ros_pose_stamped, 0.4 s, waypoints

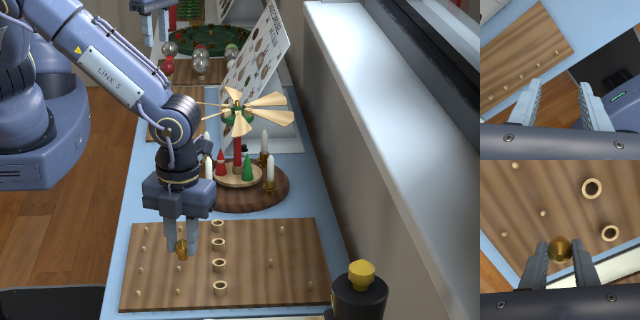R 399 -495 82, 0 0 -100, 92 -39 0, 25. L 338 109 252, 0 0 -100, -65 -76 0, 40. Base. Camera 442 -1519 743, 5 90 -44, 100 -6 -1
right_pose: {position: {x: 0.3990, y: -0.4950, z: 0.0817}, orientation: {x: 0.835, y: 0.550, z: 0.001, w: 0.000}}
right_gripper: {position: 0.0246}
left_pose: {position: {x: 0.3384, y: 0.1087, z: 0.2516}, orientation: {x: 0.939, y: -0.344, z: -0.001, w: 0.000}}
left_gripper: {position: 0.0400}
base: {forward: 0.0000, left: 0.0000, turn_left: 0.000}

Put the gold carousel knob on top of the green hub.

right_pose: {position: {x: 0.4366, y: -0.3624, z: 0.1686}, orientation: {x: 0.676, y: 0.737, z: -0.001, w: 0.000}}
right_gripper: {position: 0.0185}
left_pose: {position: {x: 0.3384, y: 0.1092, z: 0.2516}, orientation: {x: 0.939, y: -0.344, z: -0.001, w: 0.000}}
base: {forward: 0.0000, left: -0.0002, turn_left: 0.000}
